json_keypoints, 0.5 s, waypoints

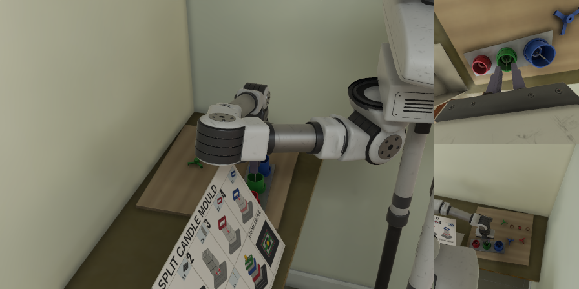R 520 -178 101, 0 0 -100, -7 -100 0, 20. Base. Camera 392 994 988, 16 -81 -57, -98 -17 -4
{"arm": {"points": [519.6, -178.3, 221.2, 521.0, -158.2, 101.2, 518.1, -198.5, 101.2]}, "base": [0.0, 0.0, 0.000]}

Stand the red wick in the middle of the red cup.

{"arm": {"points": [559.0, -233.8, 271.7, 560.3, -213.5, 151.8, 557.5, -253.9, 151.7]}, "base": [-0.2, 0.1, 0.000]}
